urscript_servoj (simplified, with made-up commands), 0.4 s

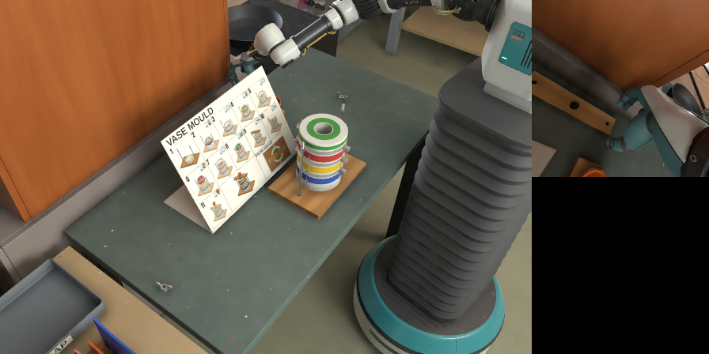R joints -19 68 72 38 -54 83, 278 -747 105, 2 7 -100, 14 -99 -6, 60, tips 14 10 124, 24 85 126, 7 84 125, -10 40 66, -21 39 60. Torso joints 444. Base. Camera 1218 333 1148, -48 -50 -72, -72 69 0
servoj([-0.3356, 1.1894, 1.2561, 0.6630, -0.9348, 1.4553])
rq_move(97)
set_thumb([0.014, 0.010, 0.124])
set_index([0.024, 0.085, 0.126])
set_middle([0.007, 0.084, 0.125])
set_ring([-0.010, 0.040, 0.066])
set_little([-0.021, 0.039, 0.060])
set_torso([0.444])
set_base([0.000, 0.000, 0.0000])

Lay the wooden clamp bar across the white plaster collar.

servoj([-0.3196, 1.0634, 1.1960, 0.4285, -0.8368, 1.5301])
rq_move(96)
set_thumb([0.015, 0.010, 0.124])
set_middle([0.007, 0.085, 0.125])
set_base([0.000, 0.000, 0.0001])
